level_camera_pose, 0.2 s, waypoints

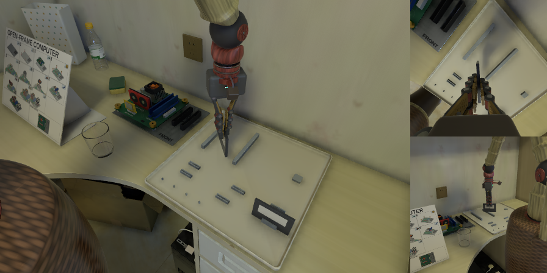R 50 474 542, 0 100 -4, 99 0 16, 6. Base. Camera 1379, 0 68 73, 100 0 0
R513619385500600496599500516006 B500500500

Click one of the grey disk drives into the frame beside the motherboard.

R503618399499600496600500490000
